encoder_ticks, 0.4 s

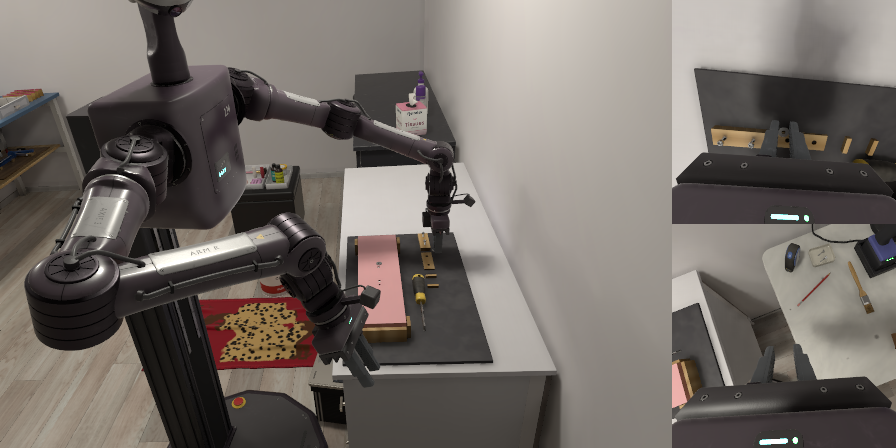R joints 73 77 -86 125 -64 -32 -40, 456 -305 222, 44 -8 -89, -17 -99 0, 26. L joints 63 34 -81 36 -68 -8 -83, 574 373 40, 0 0 -100, 14 -99 0, 14. Torso joints 808. Base. Camera 551 -907 863, -18 85 -50, 98 17 -7
2878,2927,1066,3475,1316,1678,1598,26,2765,2431,1121,2462,1280,1961,1108,14,808,0,0,2048

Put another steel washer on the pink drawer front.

2878,2928,1066,3475,1317,1678,1598,26,2793,2544,1114,2754,1217,1920,1170,11,808,0,0,2048
